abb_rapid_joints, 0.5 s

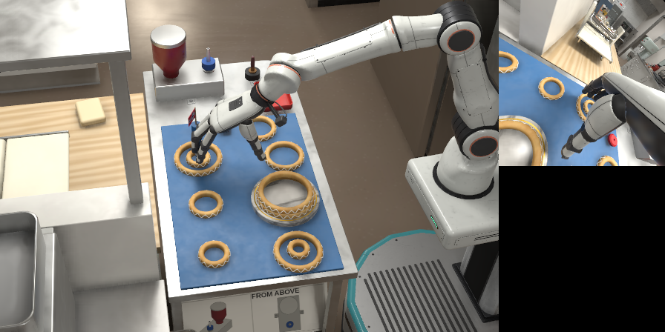R joints 11 15 98 -10 35 -7, 711 -106 1010, 0 -1 -100, 98 -20 0, 136, tips 22 -16 175, 29 148 177, 6 149 177, -18 150 172, -40 147 146. Torso joints 472. Base. Camera 1013 1255 2384, -18 -68 -71, -97 24 1
MoveAbsJ [10.8,15.1,97.6,-10.3,34.9,-7.4], vmax, fine, tool0;
g_MoveTo 136.3;
Set_thumb [21.8,-15.8,175.1];
Set_index [29.4,148.1,176.8];
Set_middle [5.8,148.6,177.2];
Set_ring [-18.0,149.8,172.3];
Set_little [-40.0,147.1,145.8];
Set_torso [471.8];
Set_base [0.0,0.0,0.0];

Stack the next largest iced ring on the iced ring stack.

MoveAbsJ [18.8,29.9,79.7,8.1,41.4,-41.0], vmax, fine, tool0;
Set_thumb [21.9,-17.0,174.6];
Set_index [29.4,149.7,176.1];
Set_middle [5.8,149.9,176.9];
Set_ring [-17.4,150.8,172.2];
Set_little [-40.1,148.0,145.9];
Set_base [-0.2,-0.1,0.0];
